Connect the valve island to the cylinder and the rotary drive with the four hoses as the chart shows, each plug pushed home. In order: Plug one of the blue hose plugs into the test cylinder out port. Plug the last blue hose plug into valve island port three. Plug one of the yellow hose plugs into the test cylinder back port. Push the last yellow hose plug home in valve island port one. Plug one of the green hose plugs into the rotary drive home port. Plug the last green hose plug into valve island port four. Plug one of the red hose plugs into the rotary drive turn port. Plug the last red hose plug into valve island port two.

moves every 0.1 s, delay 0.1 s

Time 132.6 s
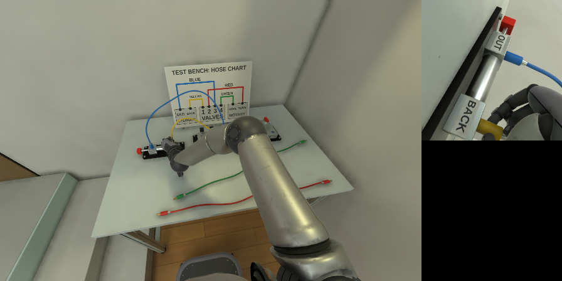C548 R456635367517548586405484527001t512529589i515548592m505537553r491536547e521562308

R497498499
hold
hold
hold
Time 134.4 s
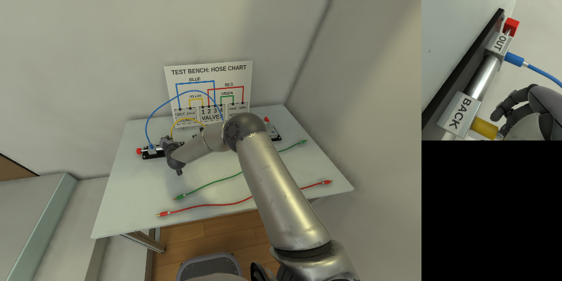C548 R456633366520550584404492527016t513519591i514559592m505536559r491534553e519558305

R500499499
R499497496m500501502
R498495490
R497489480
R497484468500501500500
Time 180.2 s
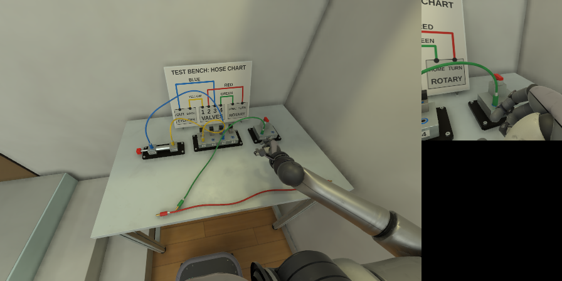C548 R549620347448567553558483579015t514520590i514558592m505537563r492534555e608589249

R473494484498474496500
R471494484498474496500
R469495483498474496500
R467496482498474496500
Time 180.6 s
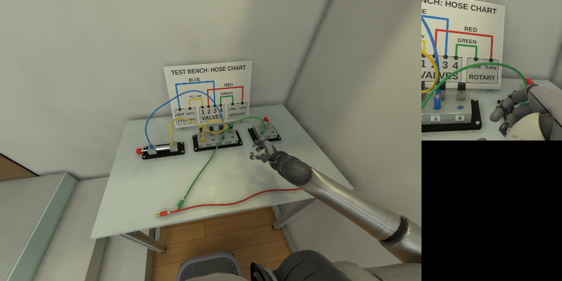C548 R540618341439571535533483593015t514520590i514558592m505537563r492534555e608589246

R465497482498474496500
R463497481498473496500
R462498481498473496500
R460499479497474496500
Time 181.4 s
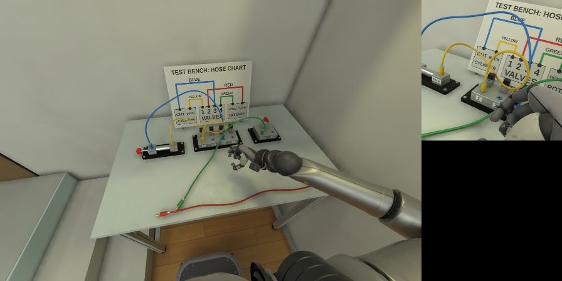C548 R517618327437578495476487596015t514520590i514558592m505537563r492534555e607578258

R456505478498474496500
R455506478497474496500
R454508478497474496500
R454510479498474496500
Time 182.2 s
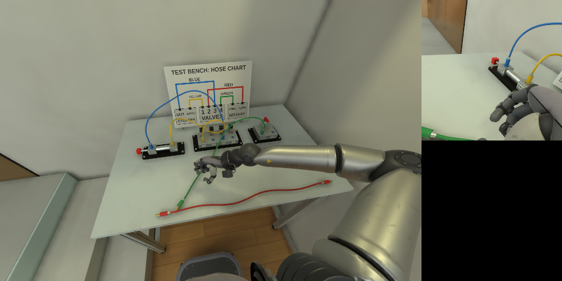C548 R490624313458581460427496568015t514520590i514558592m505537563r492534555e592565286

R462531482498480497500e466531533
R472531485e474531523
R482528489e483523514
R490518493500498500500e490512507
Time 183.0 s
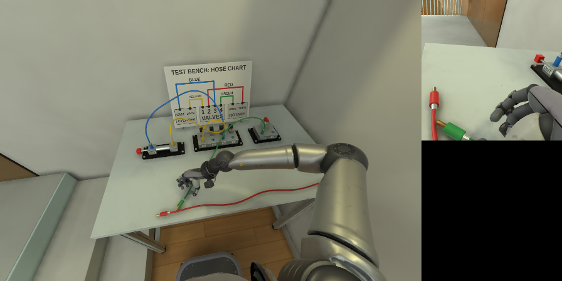C548 R478637306470582450414500551015t514520590i514558592m505537563r492534555e579576299

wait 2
R494502493
R490506487500499500500
R485512480500498500500
R484517478
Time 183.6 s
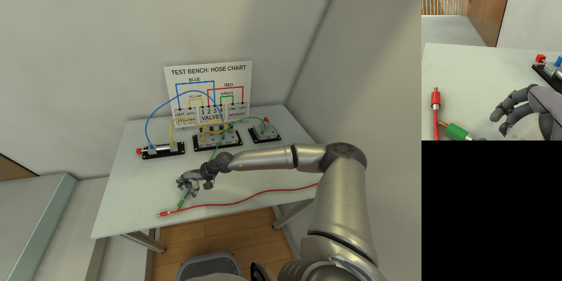C548 R477637305470582450414500551015t514520590i514558592m505537563r492534555e577575300

R487519482500498500500
R491518488
R495516493
R497513497
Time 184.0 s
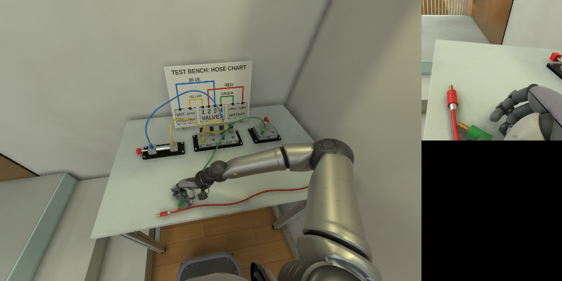C548 R473643299472582450413500549015t514520590i514558592m505537563r492534555e573576303

R498509498
hold
hold
Rt500504500i500496500
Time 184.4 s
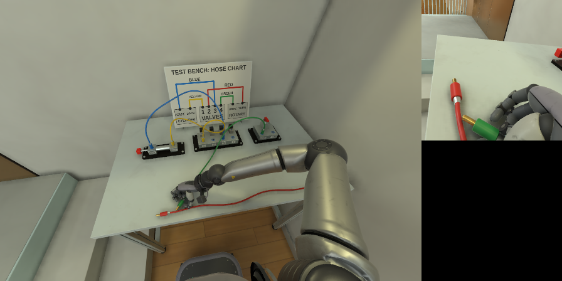C548 R472646298472582450413500549015t515520590i514558592m505537563r492534555e571577303

Rt500505500i501495500
Ri501495500
Ri501495500
Ri500495500
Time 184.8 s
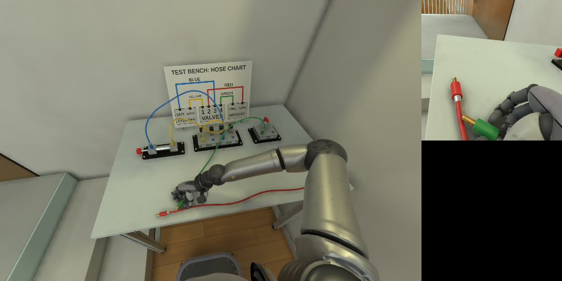C548 R472646298472582450413500549011t515522591i515555592m505537563r492534555e571577304

Rt499503500i500495500
Rt499504500i500495500
Rt499504500i500495500
Rt499501499i500498499
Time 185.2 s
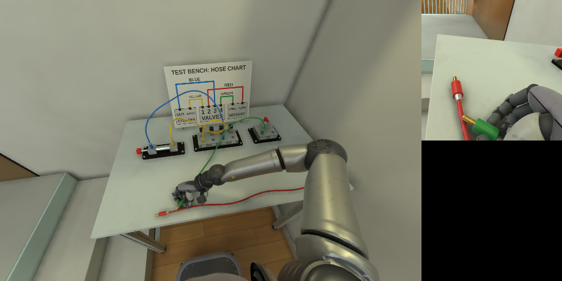C548 R472646298472582450413500549006t515524591i515549592m505537562r492534555e571577304

Rt500505497i501495497m500500499r500500499
Rt500508496i501492495m500500497r500500498
Rt500509496r500500498
Ri501492496m500500497r500500498
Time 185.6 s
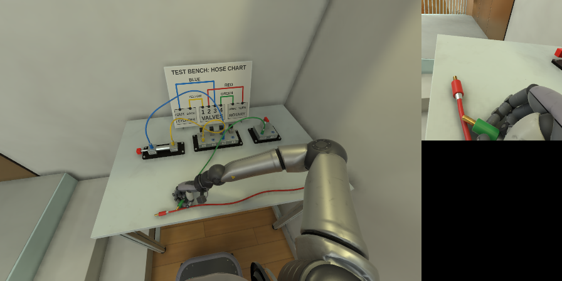C548 R472646298472582450413500549004t515525590i515547592m505537561r492534554e571577304

R499498500m500500497r500500498
R499495500r500500498
R499490500m500500497r500500498
R499487499
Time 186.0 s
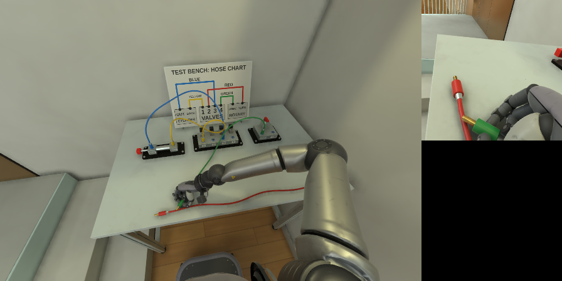C548 R472646298472582450413500549004t515526590i515547592m505537558r492534552e571577303

Rt501508497i502492496m500500498r500500498
Rm500500498r500500498
hold
Rm500500498r500501498e497495501
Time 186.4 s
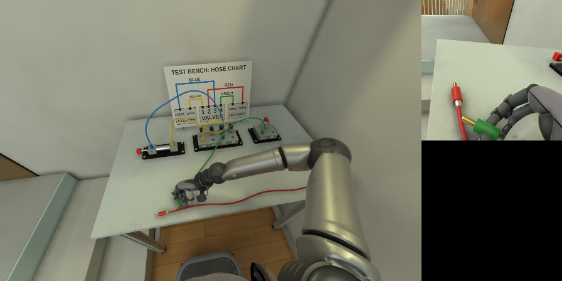C548 R472643298471582450413500549004t515526590i516547592m505537555r492534550e572575303

R499499500
hold
hold
Rm500501499r500501499
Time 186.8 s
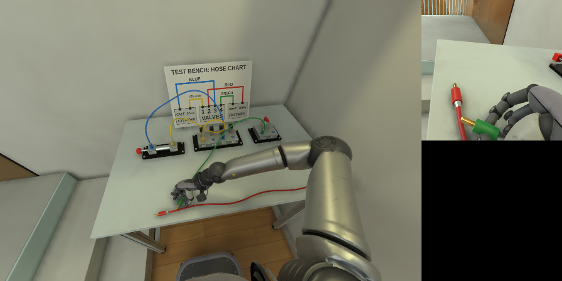C548 R472643298472582450413500549004t515526590i517547592m505537553r492535548e571574303

R499495499t502513494i501488492m500501500r500501500
R500487500t503521488i503482486m500500501
R501475502501500499500t504524486i504479483m500500501
R503461505502500499500
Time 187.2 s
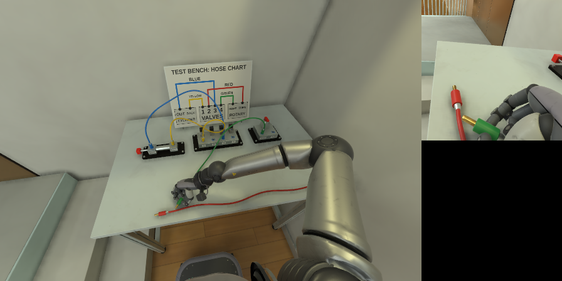C548 R472641298471582450413500549003t515527590i515547592m505538553r492536547e571573303

R507450510506499497500m500500499
R513443517511499495500r500500499
R518443523516498493500t503523485
R522448528520498491500
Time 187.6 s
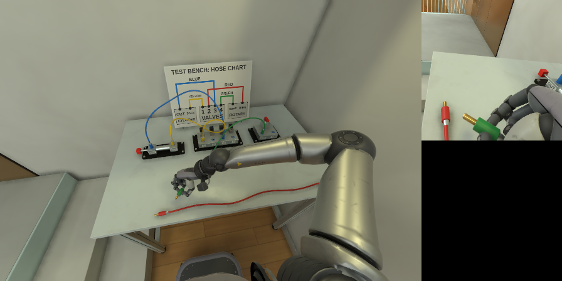C548 R475626302475586456413499549002t515527590i516547592m505537553r492536547e576566300

R524455531522498490500
R525463533523498489500
R525469534523498489500
R526475535523498489500
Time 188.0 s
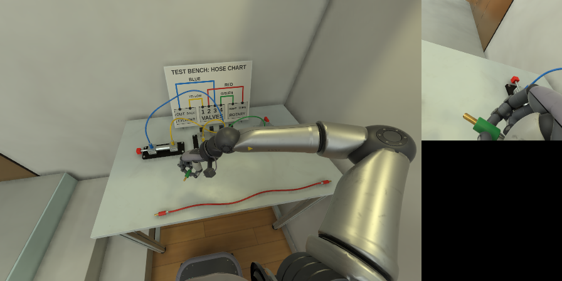C548 R483612313485596477412497547002t515528590i515547592m505537553r492536547e581557294

R526480536523498489500
R527484536523498489500
R527487537523498489500
R527490537523498489500
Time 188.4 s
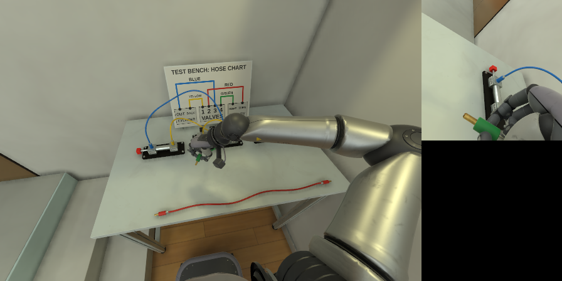C548 R492606325496600501410496544002t515528590i515547592m505537553r492536547e584553290

R527493537523498489500
R527496537523498489500
R527498537523498489500e506496493
R527501538523498489500e505494493
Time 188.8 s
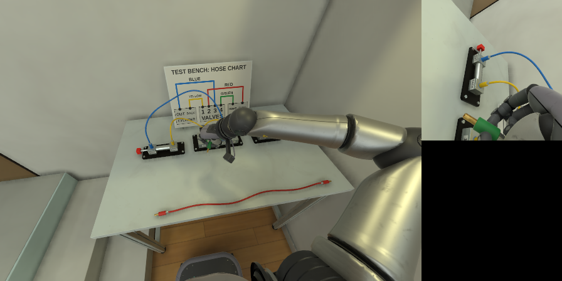C548 R501604338507596526409496540002t515528590i515547592m505537553r492536547e586552287

R528503538523498489500e504496494
R528506538523498489500e504501496
R528509539523498489500e503502498
R528512539523498489500e501502500
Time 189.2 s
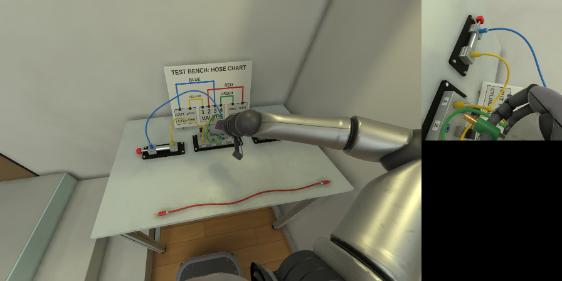C548 R511605351517586549407497538002t515528590i515547592m505537553r492536547e588551286

R528516540523498489500e500503502
R528521540523498489500e500509505
R527526540523498490500e499517509
R525532538522497490500e501528511
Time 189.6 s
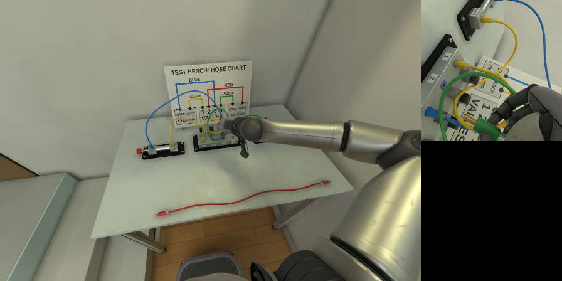C548 R519609363524571566406498535002t515528590i515547592m505537553r492536547e588553286

R522534533518497492500
R517533526512498494500
R511528519
R507523512
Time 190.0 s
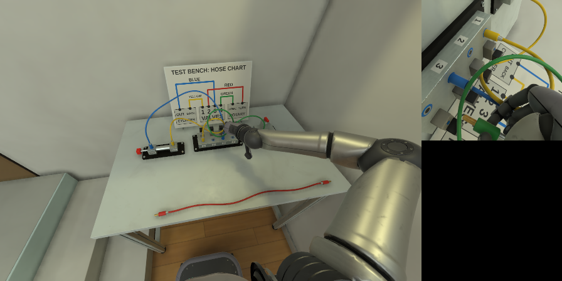C548 R527620375528553580405500532002t515528590i515547592m505537553r492536547e587561289

R503517507
hold
R500505502501500500500
hold
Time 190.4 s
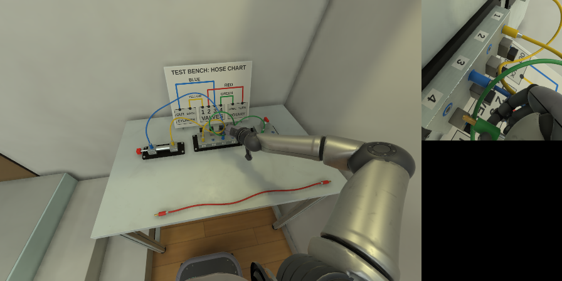C548 R528625378528552581405500532002t515528590i515547592m505537553r492536547e587566291

hold
hold
R499499499
hold
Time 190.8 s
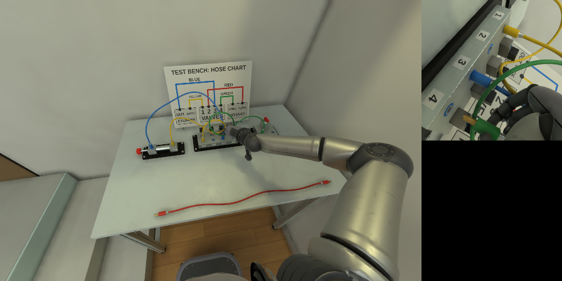C548 R528626378528551581405500532002t515528590i515547592m505537553r492536547e587567292

hold
hold
hold
R499502502501501501500
R500505504502501502500
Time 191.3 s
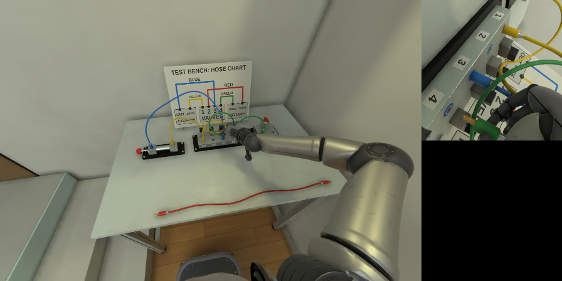C548 R528626378528551581405500532002t515528590i515547592m505537553r492536547e587567291

R500508504502500503500
R501509503502500503500
R500509501
R500507500
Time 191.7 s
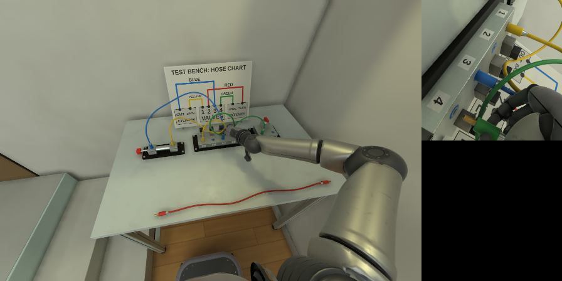C548 R528628379526550582406496533002t515528590i515547592m505537553r492536547e587570292

R499506500
R499505500
R499504500
R499504499
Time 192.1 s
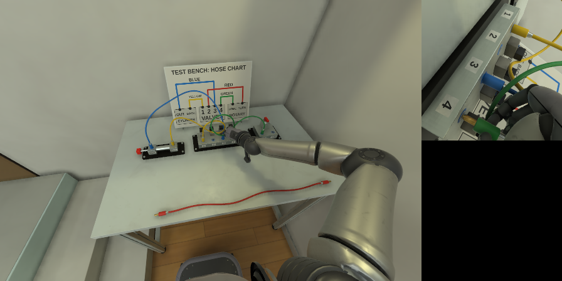C548 R529630380526550582406496533002t515528590i515547592m505537553r492536547e587572292

R499505499
R499506498
R499506498
R499505499500500500500
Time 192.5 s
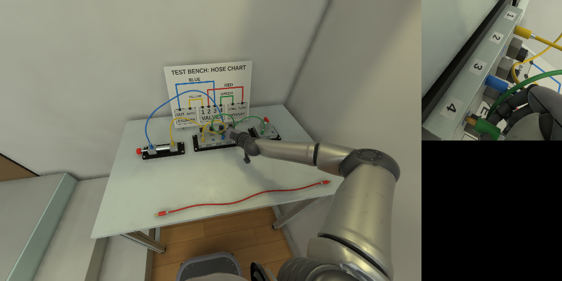C548 R528632380526550583406495533002t514528590i515547592m505537553r492536547e587573292

hold
hold
hold
R499504499
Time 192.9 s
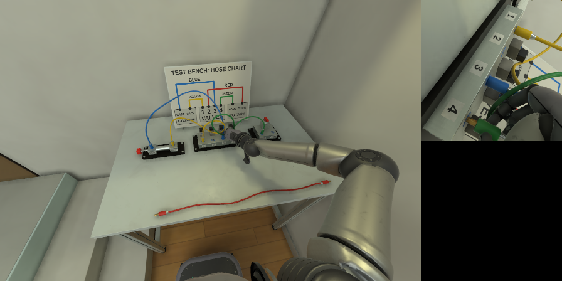C548 R528632380526550583406495533002t514528590i515547592m505537553r492536547e587573293

R500504499500500501500
R500505498501500503500
R501508498501500504500
R501511498
R502514499500500502500
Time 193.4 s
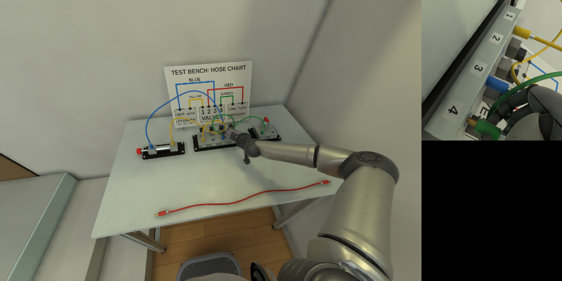C548 R529632380525549583406492533002t513528590i515547592m505537553r492536547e588575292

R502515500500500502500
R502517499500500502500
R503519499500500502500
R503518499500500502500
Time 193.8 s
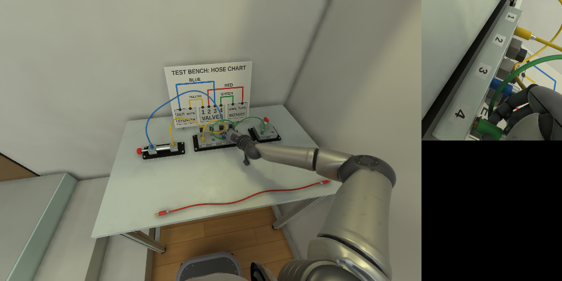C548 R529634380523549584406489532002t513528590i515547592m505537553r492536547e588577292

R503516499
R500506500498500497500
R497500500496500493500e496489505
R497499500496500492500
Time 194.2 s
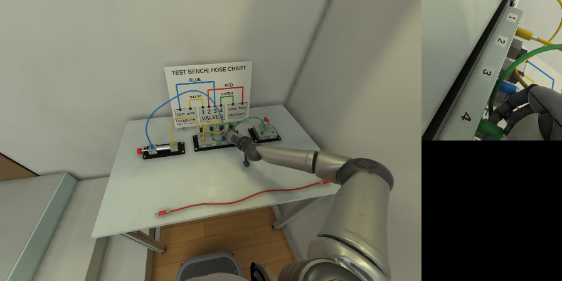C548 R529635380522549585406486532001t512529589i515548592m505537553r492536547e589579292

R497499500
Ri505477483
hold
hold
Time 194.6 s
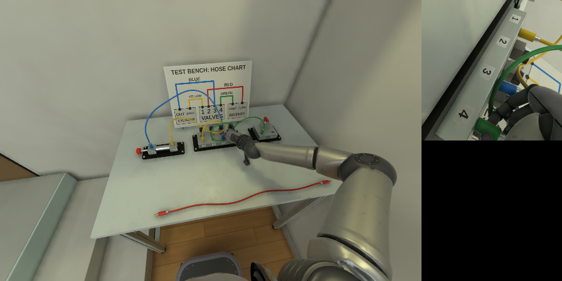C548 R529634379524550583406493532002t514528590i515547592m505537553r492536547e588576292

hold
R498499500
R498498500t504523485
Rt503517490i504484488m500500502r500500502
Rt501504497i501498496m500499506r500499504
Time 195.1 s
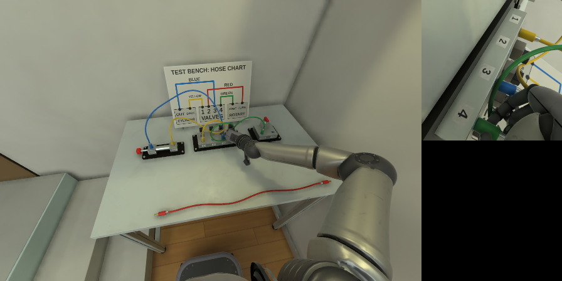C548 R529634379525550583406493532002t515528590i516547592m505537553r492536547e587575292

R498498500t500494501i499510499m500500507r500497506
Rt499492502i498512500m500499506r500498506
Rt499491502i498512500m500501503r500499506
Rt499496500i498511500m500500502r500500506
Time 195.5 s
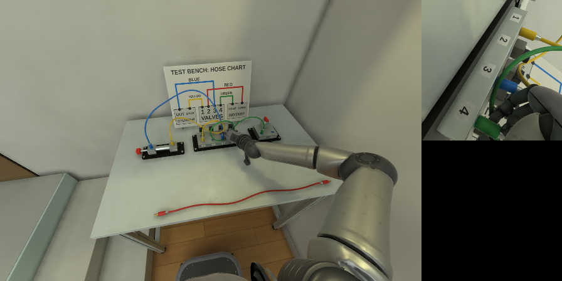C548 R529634379525550583406493533010t514522591i515553591m505537559r492533553e587575292

Ri499509500m500500503r500501505
Rt500501499i499508500m500500503
Ri499507500m500500503
R494499499m500500503
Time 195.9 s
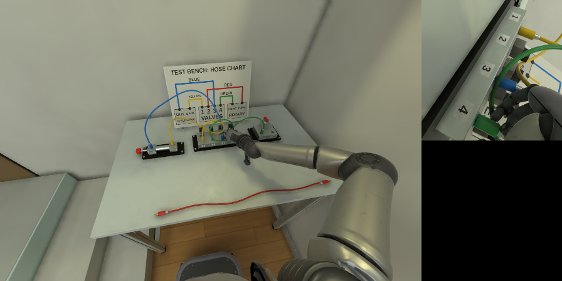C548 R529634379525550583406493533015t514520591i514559591m505537561r492534557e587575292

R493497495m500500503r500501501
R492494489i499505501
R490488478r500501500
R489481464r500500499
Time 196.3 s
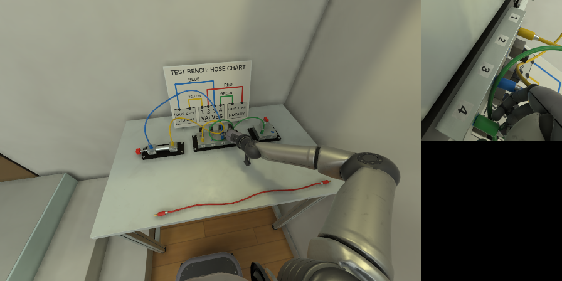C549 R529633378526550583406493533015t514520591i514559591m505537563r492534557e587575291

R493475449498503500500m500500499e522491475
R504471442497509502500i500501500r500499498e528492466
R519472441495515504500i501496500
R530473445493519506500i501495500m500500499
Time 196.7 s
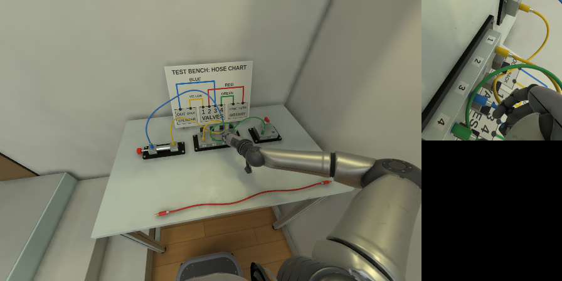C548 R529626363529552581408493537017t514520591i513563592m505537563r492534556e594572285

R540475457492522507500
R549478469491524507500
R558482479491524507500
R565485484491524507500
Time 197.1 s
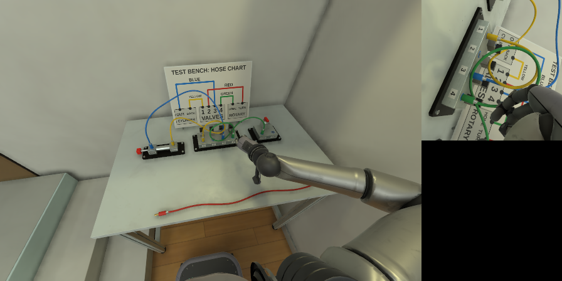C548 R542618350542561568419490558015t514520591i514559592m505537563r492534555e603572271

R569489483492523507500
R570491480492522507500
R570494475493520506500e506529441
R568497471493519506500e503520441
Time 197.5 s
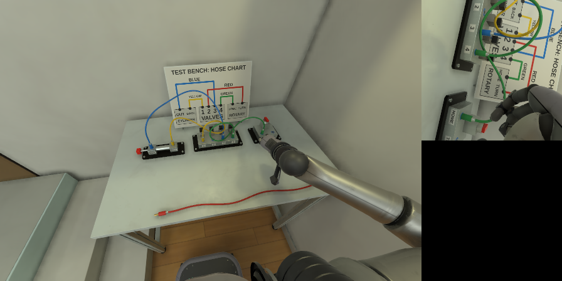C548 R564615344551570550437491577015t514520591i514559592m505537563r492534555e608580254

R566500466493519505500e501505441
R565503462493519505500e498492443
R563506460493519505500e495484447
R562510460494519505500e492483451
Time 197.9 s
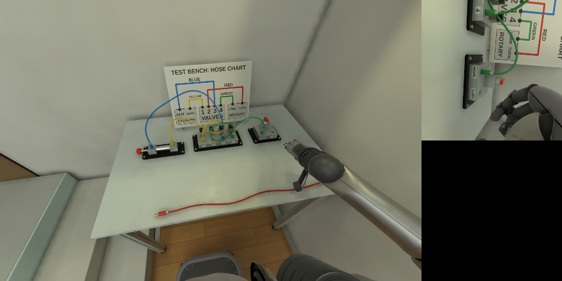C548 R585616333555577534454494589015t514520591i514559592m505537563r492534555e609584235

R562517465494519505500e492485459
R562524472494518505500e493487472
R557532482494516504500e498483488
R550536490495512503500e500479502
